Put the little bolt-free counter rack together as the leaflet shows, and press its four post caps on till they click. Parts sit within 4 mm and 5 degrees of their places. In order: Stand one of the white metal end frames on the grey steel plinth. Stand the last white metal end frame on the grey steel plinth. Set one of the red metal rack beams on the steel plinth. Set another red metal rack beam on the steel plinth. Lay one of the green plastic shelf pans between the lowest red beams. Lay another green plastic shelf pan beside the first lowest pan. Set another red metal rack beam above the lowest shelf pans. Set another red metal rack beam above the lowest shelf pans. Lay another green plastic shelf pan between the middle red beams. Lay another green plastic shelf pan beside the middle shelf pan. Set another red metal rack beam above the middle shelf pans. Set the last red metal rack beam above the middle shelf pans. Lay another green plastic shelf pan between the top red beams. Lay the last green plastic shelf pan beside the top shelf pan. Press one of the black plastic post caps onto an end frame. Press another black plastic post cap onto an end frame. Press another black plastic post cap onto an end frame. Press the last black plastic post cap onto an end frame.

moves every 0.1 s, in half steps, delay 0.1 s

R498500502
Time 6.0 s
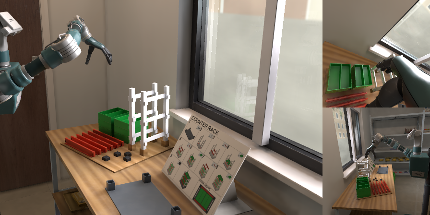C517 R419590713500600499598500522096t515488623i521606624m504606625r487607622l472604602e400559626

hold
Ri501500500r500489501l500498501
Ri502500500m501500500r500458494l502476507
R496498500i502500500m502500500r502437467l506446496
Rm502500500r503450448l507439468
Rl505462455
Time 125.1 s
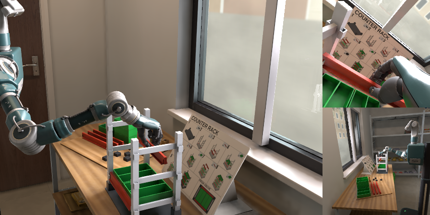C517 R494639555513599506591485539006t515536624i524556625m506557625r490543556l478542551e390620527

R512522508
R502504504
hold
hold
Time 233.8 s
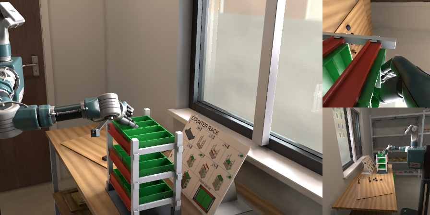C517 R477623565566563542449496586003t514536624i524554626m506554626r490543556l478542551e381598510

R496428506t500497500i500503500m500503500e506482502
R492420514500504500500t501491500i500511500m500511500r500498503l500499501
R481432537500514506500t500485500i500517500m500516499r500498506l501498506
R468452561502526512500t501486500i500514500m500516500r500498506l500499504
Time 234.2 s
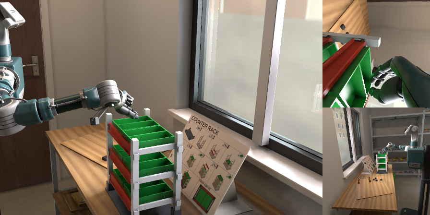C517 R477611566566563541450496587010t514533624i524558626m506558626r490542556l478542551e382595510

R453484586501538516500t500493500i500509500r500500503l500499503
R444516604501544520500r500500502l501498503
R444550606501546520500m500501500r500500502
R450572600501544518500r500499503
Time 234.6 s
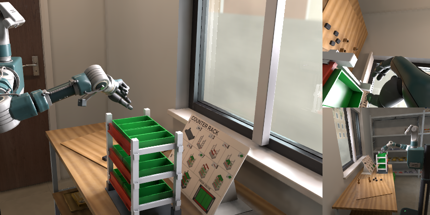C517 R468607581567570524474492596037t515521624i524573626m506573626r490541562l478539556e377593508

R455590592501540518500r500500502l500500501
R455598586503536518500r500500502
R457602583503536516500l500501501
R457602581501536516500
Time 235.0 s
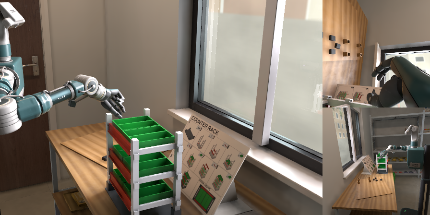C517 R459625599562579505504490599038t515521624i524573626m506573625r490540565l479538558e380595509

R459600581501536516500l500501501e564544544
R461600581502536514500
R461598581502536514500
R461600579501536516500
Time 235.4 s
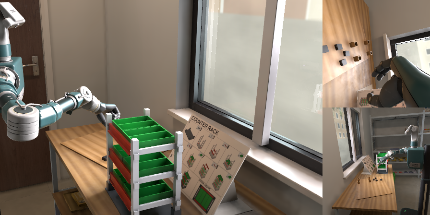C517 R450646615552585491530492595038t515521624i524573626m506573625r490540566l479539559e393605518

R461600577501538516500
R461600577500536514500
R463594573500534514500
R468582565500530512500
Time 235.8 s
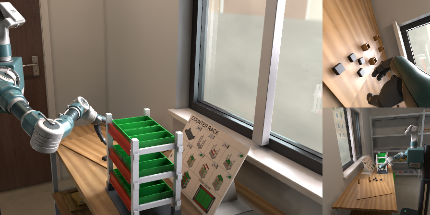C517 R440670632536591479557497582038t515521624i524573626m506573625r490540566l479539560e406628542

R474562547500522510500e510548564
R483540531500514506500
R491518516
hold
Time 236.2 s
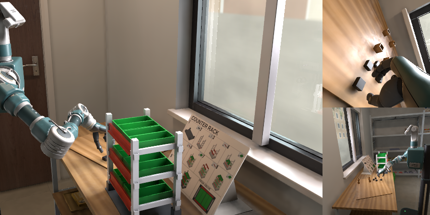C517 R436681641527593474568501573038t515521624i524573626m506573625r490540566l479539560e407635552

hold
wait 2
R500500500
hold
R500500500
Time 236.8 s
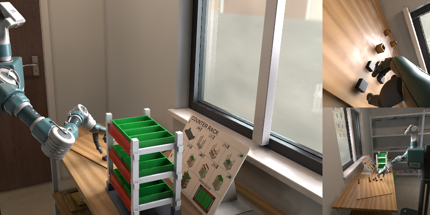C517 R436682641527593474568501573038t515521624i524573626m506573625r490540566l479539560e407636552

hold
hold
R498520502
R498540502
R496550502500498500500
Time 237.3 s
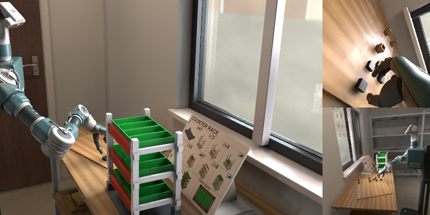C517 R436685641527593474568501573038t515521624i524573626m506573625r490540566l479539560e406637552

R498542502
R498526502
hold
Ri500501500
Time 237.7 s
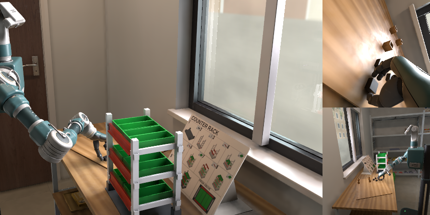C517 R436691641527593475568500574037t515521624i524572626m506573625r490540566l479539560e404639552

Rt500503500i500497500m500497500
Rt500505500i500495500m500495500
Rt500505500m500495500
R496504498t500505500i500494500m500495500
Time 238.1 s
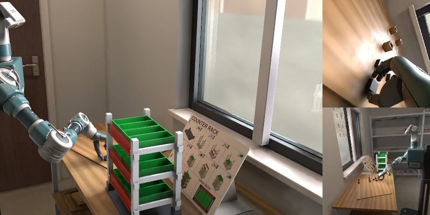C517 R436691642527593475568500574031t515524624i523571626m506570625r490540566l479539560e404640552

Rt500504500i500494500m500495500
Rt500504500i500494500m500495500
Rt500499500i500493500m500500499
Ri500492499
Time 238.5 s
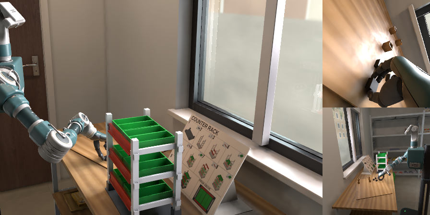C517 R436691642528593475568499574025t515527625i523567626m506566626r490540566l479539560e404640552

Rt501507498i500495498m500496498
Rt501515496i500495497m500492498r500500497l500500498
R494502498t502520495i499493498m500491498l501500497
R496484500i499492498r500500497
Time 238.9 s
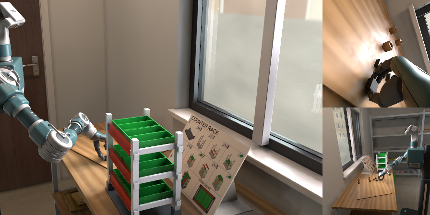C517 R436692641527593475568500574023t515527624i524565625m507565625r490540564l478539558e404640552

R496464500t502517495r500500497l501501497
R498450502t501514496i499492498m499492497r500500497e516476497
R498454502t501511497i499493498m499493497r500500497l500500498
R500470502r500500497l500500498
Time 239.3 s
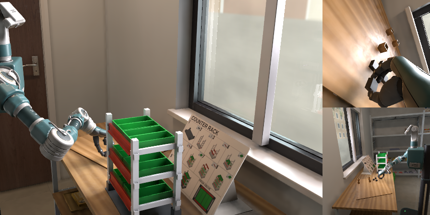C517 R436684641527593475568500574022t515528624i524565626m507565626r490540561l479540555e406637552

Rt501512497i499494498l500500498
R498498500r500501498l500501498
hold
hold
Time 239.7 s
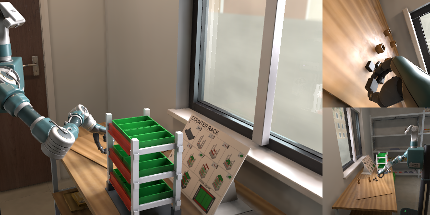C517 R436682641527593475568501574023t515527624i523565625m506565625r490540558l479541552e407635552

Rr499501499l500501499
R502490496
R508474486500502500500
R521450471500504500500r500501499
R532426455500504500500
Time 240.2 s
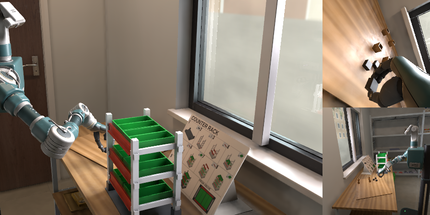C517 R437679639527593474568501573023t515527624i523565625m506565625r490541557l478542552e407634551

R540406443500506500500
R542398439498506498500e504434448
R544396438498506498500e502430452
R544394436498506500500
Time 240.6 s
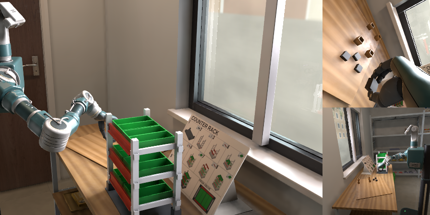C517 R446660627527593473571500570023t515527624i523565625m506565625r490542556l478542551e408623542

R544394436498506500500
R546396438500506500500
R546396438500508498500
R544396436498508498500
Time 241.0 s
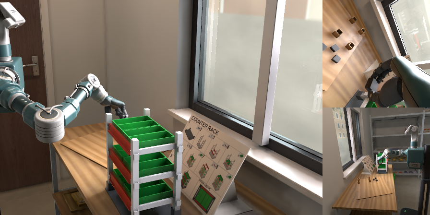C517 R457638613525593472574501567023t515527624i523565625m506565625r490542556l478542551e407611533

R544396436498506500500r500501499
R544396438498506500500
R546398434498508498500t501513497e493454484
R548404430498508498500t501515496i499494499m500492497
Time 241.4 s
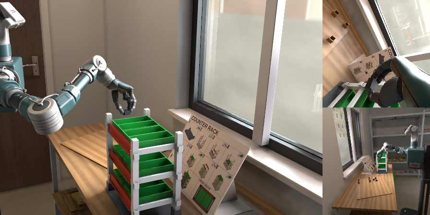C517 R467617600524592469577501563023t515527624i523565625m506565625r490543556l478542551e405601529

R555414422500508498500t501517496i499493499m500491497
R561428414500508498500t501517495i499492498
R565446406498510498500
R568462400498510498500m499491496
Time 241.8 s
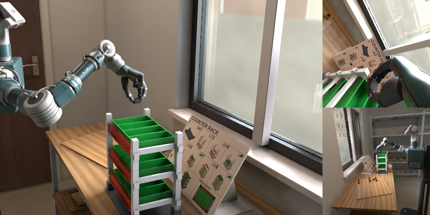C517 R481599580523592467582500558022t515528624i523565626m507565625r490543556l478542551e404593527

R570480398498510498500
R572496396498508498500
R574506397498508498500
R574514397498510496500e508494506
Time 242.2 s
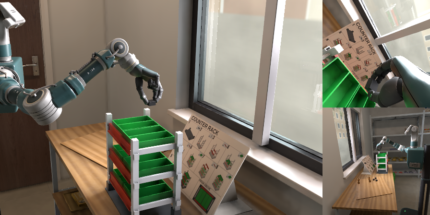C517 R495597561521592466585501553022t515527624i523564626m506564625r490543556l478542551e404592527

R572516396498510496500
R572516396498510496500
R567520406496508498500
R557524422496508498500
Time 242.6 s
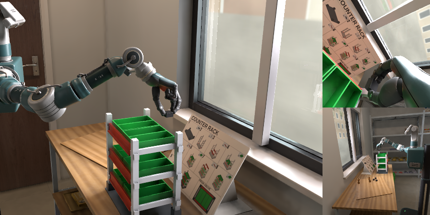C517 R513601536519591463589500546022t515527624i523564626m506564625r490543556l478542551e409589532

R538530447
R517536473
R504530492
R498516500t501512497i500495499m500493498
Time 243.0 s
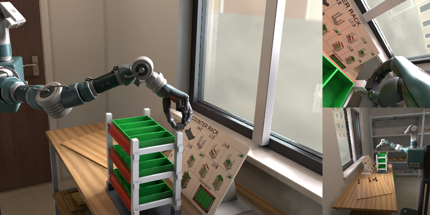C517 R518607528519591462590500545022t515527624i523564626m506564625r490543556l478542551e412589536

hold
R496498504500502498500t501513497
Rm499493497
hold
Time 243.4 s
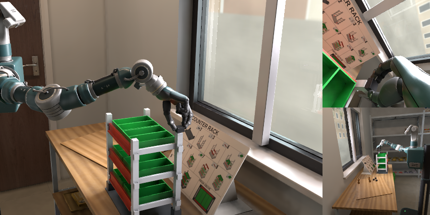C517 R518608528519590462590499544023t515527624i524565626m507565625r490543556l478542551e411591535

hold
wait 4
R494498504500498500500
R494500504
R496504504500498498500
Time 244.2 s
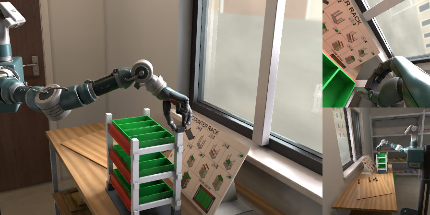C517 R518608528519591462589499545023t515527625i524565626m506564625r490543556l478542551e411591535

R496510504
R496514502
R496514502
hold
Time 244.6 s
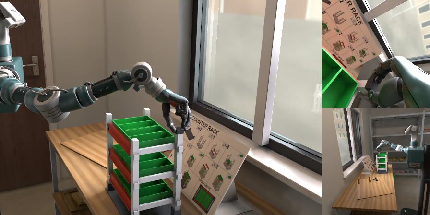C517 R518611528520590462589499545023t515527625i524565626m506564625r490543556l478542551e410592534

hold
R496498502
hold
hold
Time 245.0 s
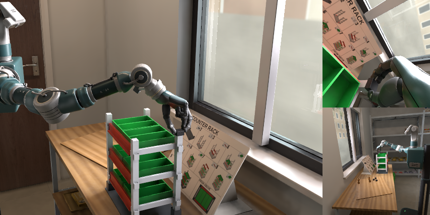C517 R518612528520590462589499545023t515527625i524565626m506564625r490543556l478542551e410593533

R496504502502500500500
R496512502
R496516502
R496516502500500502500m500492497
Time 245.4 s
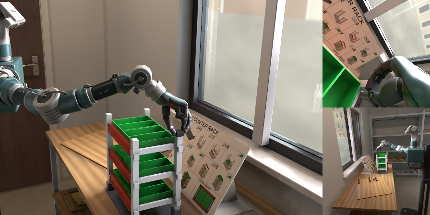C517 R518613529521591463589498545022t514527624i524565626m506565625r490543556l478542551e410594533

R498516500t502515496i499494498
R498512500t503516496i499493498m500491496
R498500500t504517496m500490496
R496488500i499493498
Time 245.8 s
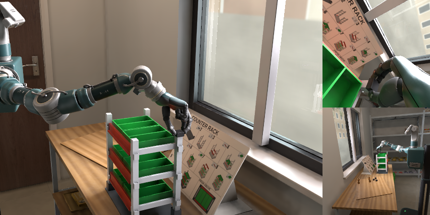C517 R518613529520591463589498545022t514528624i524564626m506564625r490543556l478542551e410594534

R496488502
Rt502514496i499494498m499492497
R494490504t502516495i499493498m499491496
Rt501517495
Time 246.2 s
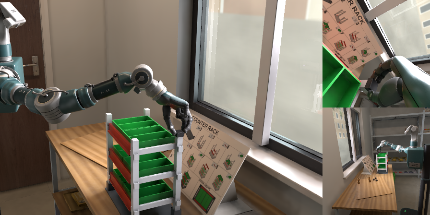C517 R518612528519591463589499545022t516527625i524565626m507564625r490543556l478542551e410593534

Rt501513497i499494499m500493498
R496494504t500504499i499498499m500498499
R496498504t500499500i500501500m500501500
Rt500499500i500501500m500501500
R496496504t500498500i500502500m500502500
R496478502t500498500i500502500m500502500
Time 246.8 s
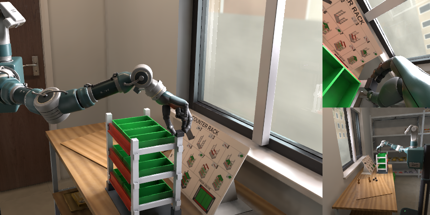C517 R518612528520591463589499545026t516525625i524567626m507566625r490543556l478542551e410593534

R496458504t500495500i500506500m500505500r500499501l500499501
R489450518500498502500t500495500i500506500m500506500r500499502l500500503
R481456535500496502500r500498506l500499504
R466474565502494502500r500499504e490498486
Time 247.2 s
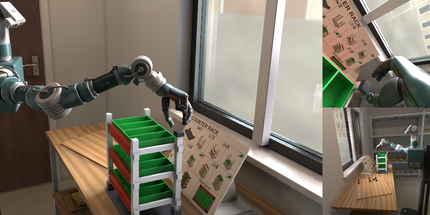C517 R517604531519591464589500546036t515521625i524572626m507572625r490542557l478541553e411590535

R451490592504494504500l501497504e481512475
R440498612506492506500r500498503l501498503e483514477
R440498622506490504500r500498503l501499503
R438500624506490504500t499501500r500499503
